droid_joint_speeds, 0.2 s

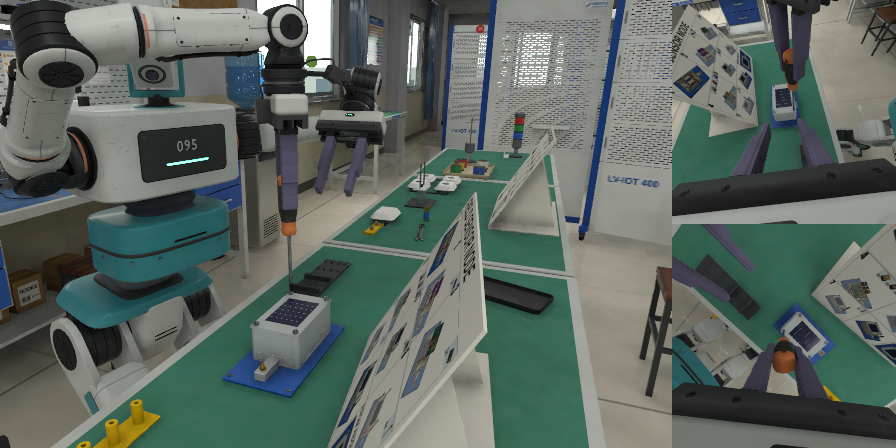R joints 127 13 -102 81 -54 94 14, 438 -30 234, 1 0 -100, 78 -62 0, 33. L joints 98 62 -73 116 -63 67 -17, 430 108 229, 20 -68 -71, -96 -29 0, 46. Torso joints 253. Base. Camera 959 -608 427, -57 77 -29, 81 59 1

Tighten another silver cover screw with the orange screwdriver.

[-0.26, 0.04, 0.36, 0.00, -0.29, 0.22, -2.10, 1.00, 0.00, -0.01, 0.00, 0.00, 0.00, 0.00, 0.00, 0.64, 0.000, 0.000, 0.000, 0.00]
